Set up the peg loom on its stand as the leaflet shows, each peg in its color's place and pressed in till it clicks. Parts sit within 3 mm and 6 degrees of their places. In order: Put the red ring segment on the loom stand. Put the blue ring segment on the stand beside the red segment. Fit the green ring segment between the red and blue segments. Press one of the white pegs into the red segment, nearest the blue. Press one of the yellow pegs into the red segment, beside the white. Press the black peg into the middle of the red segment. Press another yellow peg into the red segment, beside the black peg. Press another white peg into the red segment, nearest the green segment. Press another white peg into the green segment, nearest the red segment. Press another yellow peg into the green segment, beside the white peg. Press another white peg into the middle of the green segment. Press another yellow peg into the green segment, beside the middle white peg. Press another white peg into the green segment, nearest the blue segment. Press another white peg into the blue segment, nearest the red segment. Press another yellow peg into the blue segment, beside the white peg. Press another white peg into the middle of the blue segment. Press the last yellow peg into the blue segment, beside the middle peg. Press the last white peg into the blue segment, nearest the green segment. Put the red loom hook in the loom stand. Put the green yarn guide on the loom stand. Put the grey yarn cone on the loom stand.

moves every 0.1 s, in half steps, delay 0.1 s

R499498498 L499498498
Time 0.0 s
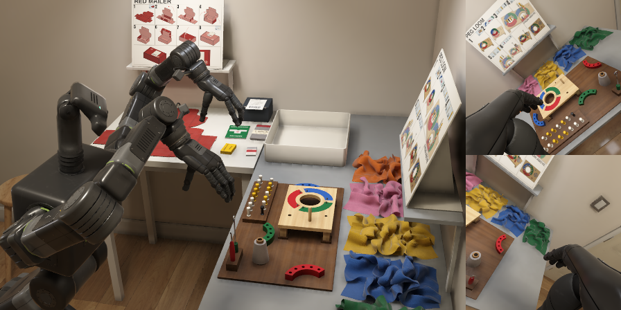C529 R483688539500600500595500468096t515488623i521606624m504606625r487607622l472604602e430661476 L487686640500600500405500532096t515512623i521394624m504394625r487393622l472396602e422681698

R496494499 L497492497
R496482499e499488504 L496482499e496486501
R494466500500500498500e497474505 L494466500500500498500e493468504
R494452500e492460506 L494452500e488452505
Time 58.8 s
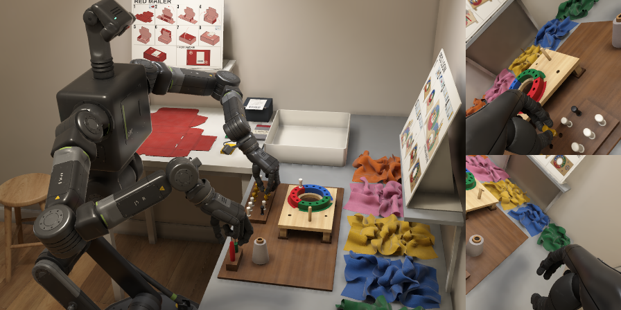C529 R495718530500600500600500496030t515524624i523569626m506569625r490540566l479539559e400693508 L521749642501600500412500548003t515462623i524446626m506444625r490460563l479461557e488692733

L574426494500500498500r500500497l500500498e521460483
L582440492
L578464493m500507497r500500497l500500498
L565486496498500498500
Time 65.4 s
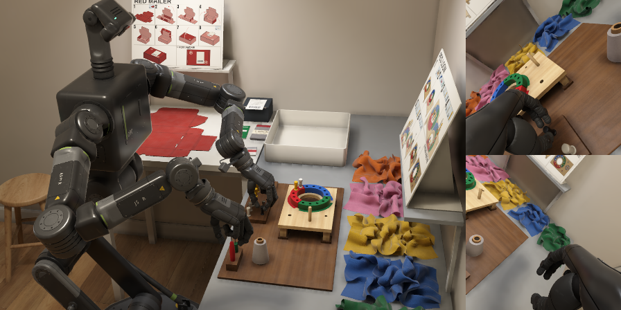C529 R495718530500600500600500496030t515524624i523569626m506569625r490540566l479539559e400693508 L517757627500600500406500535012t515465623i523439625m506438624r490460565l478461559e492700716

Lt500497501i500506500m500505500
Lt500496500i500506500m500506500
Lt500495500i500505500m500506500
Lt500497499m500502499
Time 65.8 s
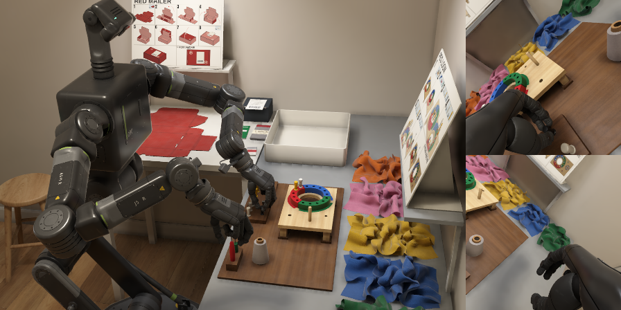C529 R495718530500600500600500496030t515524624i523569626m506569625r490540566l479539559e400693508 L517757627500600500406500535006t515464625i524444626m506442626r490460566l478461560e492701716

L498496502t500491497i499503498m500504497r500500499l501500499
L498488502t501485495i498505498m499506496r500500497l501500497
L501474504t501482493i498506497m499508496
L505452505t501486495i499506498m499507497r500500497e511474502
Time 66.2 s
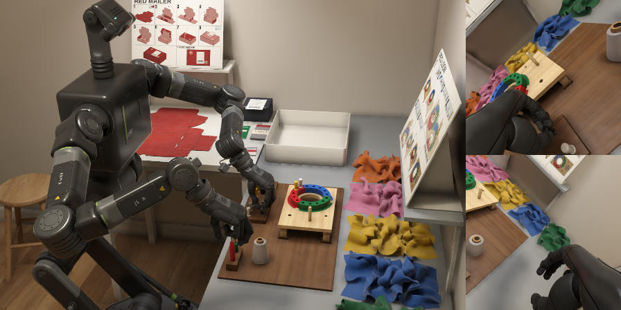C529 R495718530500600500600500496030t515524624i523569626m506569625r490540566l479539559e400693508 L516756627500600500406500535004t516463625i524445625m506443626r490460565l479461559e492700716

L514436507500498498500t500490496i499505498m500506497r500500497l501500498e515462503
L535420511m500507497l501499498
L559416518r500500497l500500498
L579426526r500500497l500500498
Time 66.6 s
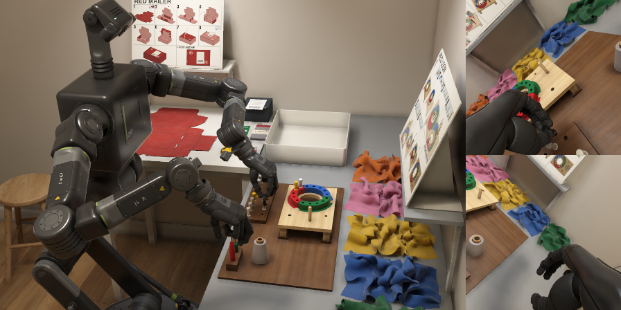C529 R495718530500600500600500496030t515524624i523569626m506569625r490540566l479539559e400693508 L520744628501600499406501535003t516462624i524446625m506443626r490460562l479460556e494694717

L584444529500500498500
L580468528m500506497r500499497l500499498
L566486522t500489497m500507497l500499498
L540504516498500498500
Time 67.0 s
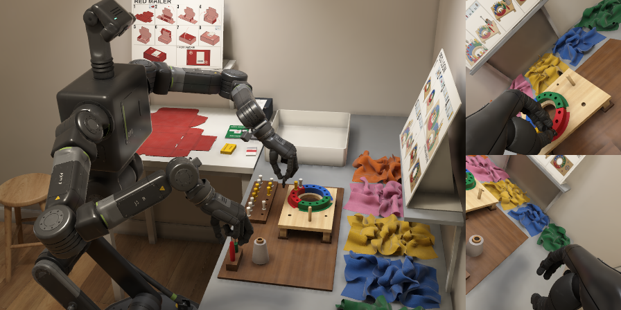C529 R496718530500600500600500496030t515524624i523569626m506569625r490540566l479539559e400693508 L536733633502600499406502535003t516462624i524446625m506443626r490460559l479460553e496687720

L518514506r500499499l500499499e499500504
L503514503m500506497l500499499e498500502
Lt499490496
Lr499499499
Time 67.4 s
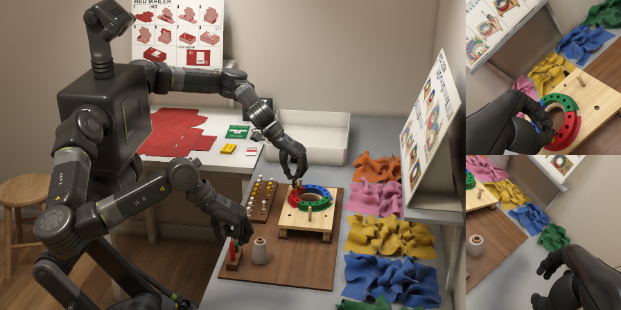C529 R496718530500600500600500496030t515524624i523569626m506569625r490540566l479539559e400693508 L542735635502600499406502535003t516462624i524446625m506443626r490458557l478459552e495687721

hold
L498498502
L498502502
L498510500500500498500
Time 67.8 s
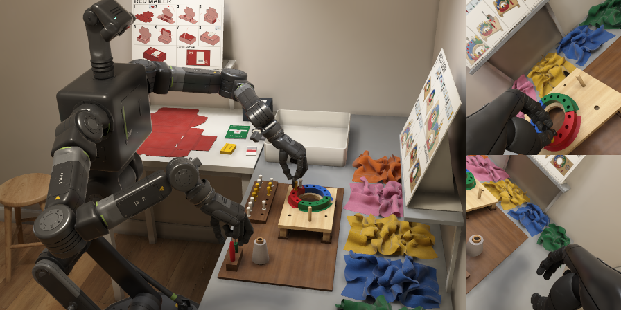C529 R495718530500600500600500496030t515524624i523569626m506569625r490540566l479539559e400693508 L542735635502600499406502535003t515462624i524446625m506443626r490458556l478458551e495687721

L496516501
L497516503
L498512502
L498508502
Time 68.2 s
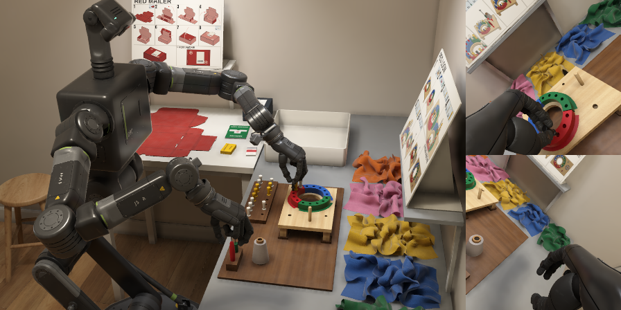C529 R496718530500600500600500496030t515524624i523569626m506569625r490540566l479539559e400693508 L542738634503600499406503535003t515462624i524446625m506443626r490458556l478458551e495688720

L498506502
L498506502
L498508502
L498508502
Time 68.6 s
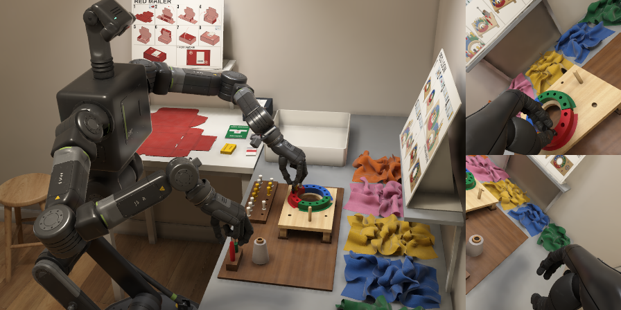C529 R496718530500600500600500496030t515524624i523569626m506569625r490540566l479539559e400693508 L542740634503600499406503535003t515462624i524446625m506443626r490458556l478458551e495689720

hold
Lt499489497m500507497r500499500
Lt500487496i499505498m500508496
Lt500486495i499506497
